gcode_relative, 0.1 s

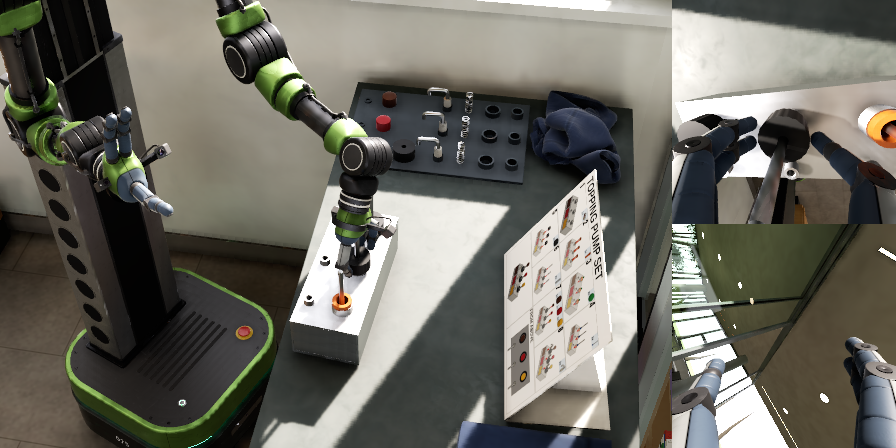R 491 -375 628, 68 -24 69, -65 24 72, 126, tips 0 -75 146, 12 74 147, -12 74 147. L 604 12 138, -2 13 -99, 8 -99 -14, 58, tips 0 38 145, 12 -37 147, -12 -37 147. Base. Camera 1312 -1075 1551, -40 58 -71, 84 55 -3

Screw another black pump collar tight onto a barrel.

T2 G91 G1 X0.5 Y0.4 Z-0.2 A-0.2 B-0.5 C11.3 S58.5
